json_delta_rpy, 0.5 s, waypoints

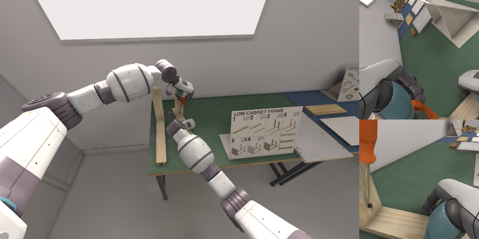R 752 -13 820, 50 21 -84, 38 -93 -1, 34, tips 22 21 153, 22 94 154, 9 55 79. L 794 6 1040, 34 15 -93, -26 96 6, 14, tips 22 -41 152, 34 -75 154, 9 -76 154. Base. Head 2 46. Camera 126 3 1537, 70 3 -72, 4 -100 0

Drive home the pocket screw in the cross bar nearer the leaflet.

{"right": {"position": {"x": 0.0, "y": 0.0, "z": -0.9}, "rotation": {"roll": -0.1, "pitch": 0.0, "yaw": 0.0}, "grip": 0.16, "thumb": {"thumb_x": 1.8, "thumb_y": 29.3, "thumb_z": -6.1}, "index": {"index_x": 3.9, "index_y": -28.8, "index_z": -6.9}, "middle": {"middle_x": -0.2, "middle_y": -0.8, "middle_z": 0.6}}, "left": {"position": {"x": 1.5, "y": 1.9, "z": -4.3}, "rotation": {"roll": -1.0, "pitch": -0.7, "yaw": -0.6}, "grip": 0.00, "thumb": {"thumb_x": 2.9, "thumb_y": -18.1, "thumb_z": -6.0}, "index": {"index_x": -1.9, "index_y": 10.1, "index_z": -3.1}, "middle": {"middle_x": 0.1, "middle_y": 10.0, "middle_z": -4.0}}, "base": {"forward": 0.1, "left": 0.1, "turn_left": 0.0}}
